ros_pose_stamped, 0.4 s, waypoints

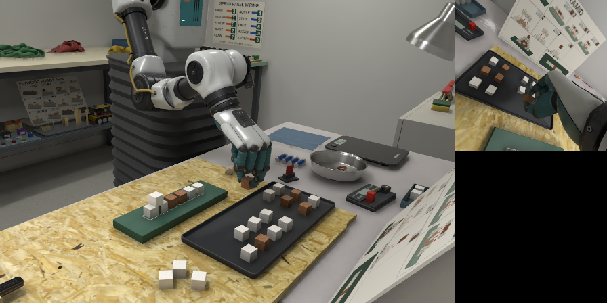R 617 -285 93, 1 0 -100, 100 7 1, 6, tips 15 32 124, 16 62 125, 6 44 67, -10 41 59, -21 40 54. Base. Camera 1059 -803 399, -65 67 -35, 70 71 6
pose: {position: {x: 0.6174, y: -0.2851, z: 0.0933}, orientation: {x: 0.683, y: 0.731, z: 0.002, w: 0.002}}
gripper: {position: 0.0058}
thumb: {thumb_x: 0.0153, thumb_y: 0.0320, thumb_z: 0.1239}
index: {index_x: 0.0155, index_y: 0.0618, index_z: 0.1251}
middle: {middle_x: 0.0063, middle_y: 0.0437, middle_z: 0.0670}
ring: {ring_x: -0.0100, ring_y: 0.0407, ring_z: 0.0593}
little: {little_x: -0.0213, little_y: 0.0396, little_z: 0.0543}
base: {forward: 0.0000, left: 0.0000, turn_left: 0.000}

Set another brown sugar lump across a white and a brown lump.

pose: {position: {x: 0.5590, y: -0.3656, z: 0.1082}, orientation: {x: 0.664, y: 0.748, z: 0.003, w: 0.002}}
gripper: {position: 0.0000}
thumb: {thumb_x: 0.0162, thumb_y: 0.0425, thumb_z: 0.1210}
index: {index_x: 0.0173, index_y: 0.0526, index_z: 0.1223}
middle: {middle_x: 0.0063, middle_y: 0.0442, middle_z: 0.0638}
ring: {ring_x: -0.0100, ring_y: 0.0418, ring_z: 0.0562}
little: {little_x: -0.0213, little_y: 0.0406, little_z: 0.0526}
base: {forward: 0.0000, left: -0.0001, turn_left: 0.000}
